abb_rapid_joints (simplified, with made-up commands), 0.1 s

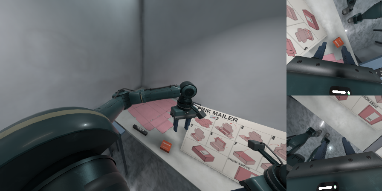R joints 112 30 -119 120 95 -58 28, 382 -76 199, 8 12 -99, 83 -56 0, 50. L joints 67 41 -61 99 83 -102 -69, 457 177 207, -8 -12 -99, -84 55 0, 50. Torso joints 453. Base. Head 47 31. Camera 90 65 604, 58 63 -52, 73 -68 0
T_ROB_R: MoveAbsJ [112.3,30.5,-119.1,119.8,94.6,-58.4,28.4], v10, fine, tool0;
T_ROB_R: g_MoveTo 49.7;
T_ROB_L: MoveAbsJ [66.9,41.2,-61.4,99.4,82.8,-102.3,-69.2], v10, fine, tool0;
T_ROB_L: g_MoveTo 50.0;
Set_torso [452.9];
Set_base [0.0,0.0,0.0];
Set_head [47.2,31.4];

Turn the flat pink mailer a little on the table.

T_ROB_R: MoveAbsJ [112.2,30.3,-119.0,119.5,94.7,-58.5,28.3], v300, fine, tool0;
T_ROB_L: MoveAbsJ [66.8,41.2,-61.4,99.2,82.8,-102.2,-69.5], v300, fine, tool0;
Set_base [22.2,24.6,3.1];
